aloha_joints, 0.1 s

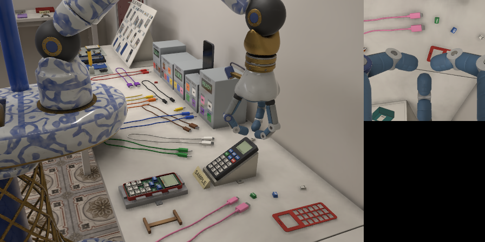R joints 22 43 -40 85 29 63 -49, 409 -393 188, -1 -1 -100, 94 -33 -1, 18, tips 0 -17 133, 14 8 133, -15 8 133. Torso joints 590. Base. Camera 5 -977 567, 34 83 -45, 93 -38 0
[0.389, 0.751, -0.704, 1.480, 0.506, 1.100, -0.855, 0.13, 0.000, -0.017, 0.133, 0.014, 0.008, 0.133, -0.015, 0.008, 0.133, 0.590, 0.000, 0.000, 0.000]

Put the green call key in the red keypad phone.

[0.391, 0.749, -0.704, 1.482, 0.507, 1.100, -0.859, 0.12, 0.000, -0.017, 0.133, 0.015, 0.009, 0.133, -0.015, 0.009, 0.133, 0.590, 0.019, 0.004, 0.002]
